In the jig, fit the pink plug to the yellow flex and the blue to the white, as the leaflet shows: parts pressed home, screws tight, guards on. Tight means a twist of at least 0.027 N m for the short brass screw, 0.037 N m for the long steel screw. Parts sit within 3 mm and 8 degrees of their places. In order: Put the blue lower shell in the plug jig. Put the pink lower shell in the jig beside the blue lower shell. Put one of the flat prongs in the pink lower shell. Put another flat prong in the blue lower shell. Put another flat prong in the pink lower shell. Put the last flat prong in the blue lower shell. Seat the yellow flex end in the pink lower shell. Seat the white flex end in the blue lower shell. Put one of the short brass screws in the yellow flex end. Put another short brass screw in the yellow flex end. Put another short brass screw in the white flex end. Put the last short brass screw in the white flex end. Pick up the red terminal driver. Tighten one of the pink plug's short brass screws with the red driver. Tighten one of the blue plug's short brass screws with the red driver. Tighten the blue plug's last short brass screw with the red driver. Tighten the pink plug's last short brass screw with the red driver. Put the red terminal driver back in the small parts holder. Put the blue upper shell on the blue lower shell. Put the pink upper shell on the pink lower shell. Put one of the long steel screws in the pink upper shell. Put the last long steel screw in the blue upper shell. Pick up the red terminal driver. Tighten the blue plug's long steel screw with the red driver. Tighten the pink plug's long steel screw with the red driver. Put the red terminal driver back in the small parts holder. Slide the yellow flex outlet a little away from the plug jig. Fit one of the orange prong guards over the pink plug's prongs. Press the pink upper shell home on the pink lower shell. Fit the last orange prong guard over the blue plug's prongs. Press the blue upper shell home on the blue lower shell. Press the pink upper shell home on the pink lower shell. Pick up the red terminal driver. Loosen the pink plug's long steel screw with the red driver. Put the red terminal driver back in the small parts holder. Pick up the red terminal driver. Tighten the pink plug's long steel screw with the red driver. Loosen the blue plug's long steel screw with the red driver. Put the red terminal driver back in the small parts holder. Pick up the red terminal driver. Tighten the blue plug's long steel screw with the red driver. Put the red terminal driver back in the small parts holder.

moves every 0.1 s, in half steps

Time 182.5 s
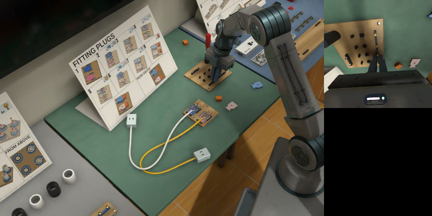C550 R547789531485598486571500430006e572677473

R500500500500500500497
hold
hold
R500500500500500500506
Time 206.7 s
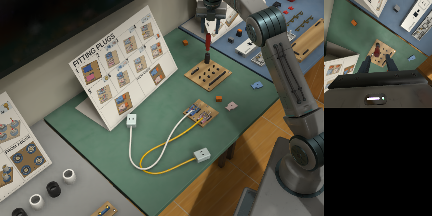C550 R542751561500600501599500486044e571682478

R498500499500500500500
R500500500
hold
hold
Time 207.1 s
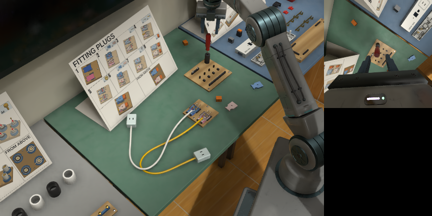C550 R542751561500600501599500486044e571682478

hold
hold
R497520501498500499500
R495542503497500497500
R497570503
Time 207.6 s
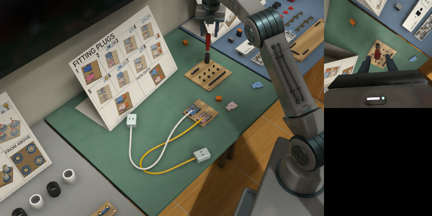C550 R542757562502600499599498486044e570684480

R499580502
R503572499
R500552500
R501528498
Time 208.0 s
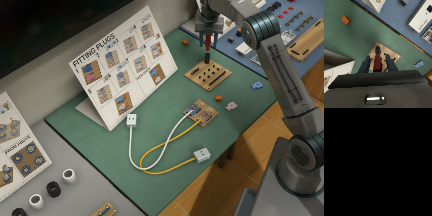C550 R542770562502600499599498486044e569688482

R500510500
R500502500
R500500500500500500494
hold
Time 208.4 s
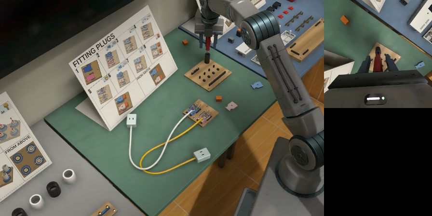C550 R542771562502600499599498486038e569688482

hold
R500500500500500500494
hold
R500500500500500500494
